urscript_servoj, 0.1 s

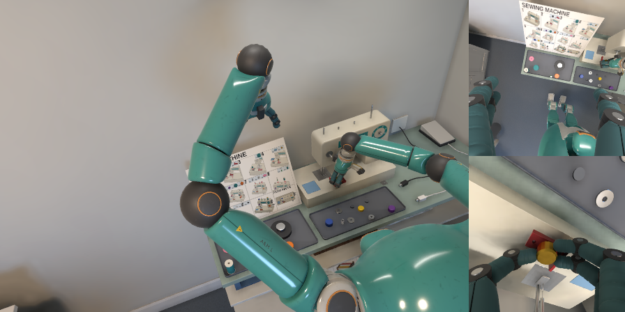R joints 70 35 -50 68 62 -83 -83, 602 -151 73, 15 7 -99, -55 84 -2, 18, tips 0 -19 130, 12 16 130, -12 15 131. L joints 150 70 -91 83 -62 110 -36, 424 230 601, 27 6 -96, 14 -99 -3, 126, tips 0 75 145, 12 -74 147, -12 -74 147. Torso joints 473. Base. Camera -246 401 1136, 75 -13 -65, -30 -94 -17
servoj([1.2276, 0.6172, -0.8689, 1.1940, 1.0876, -1.4525, -1.4484]) # right
rq_move(219) # right
set_thumb([0.000, -0.019, 0.130]) # right
set_index([0.012, 0.016, 0.130]) # right
set_middle([-0.012, 0.015, 0.131]) # right
servoj([2.6179, 1.2161, -1.5862, 1.4422, -1.0792, 1.9220, -0.6334]) # left
rq_move(0) # left
set_thumb([0.000, 0.075, 0.145]) # left
set_index([0.012, -0.074, 0.147]) # left
set_middle([-0.012, -0.074, 0.147]) # left
set_torso([0.473])
set_base([0.000, 0.000, 0.0000])

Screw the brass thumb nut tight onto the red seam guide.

servoj([1.2232, 0.5978, -0.8552, 1.2036, 1.0263, -1.4865, -1.1692]) # right
rq_move(248) # right
set_thumb([0.000, -0.018, 0.129]) # right
set_index([0.012, 0.014, 0.130]) # right
set_middle([-0.012, 0.014, 0.130]) # right
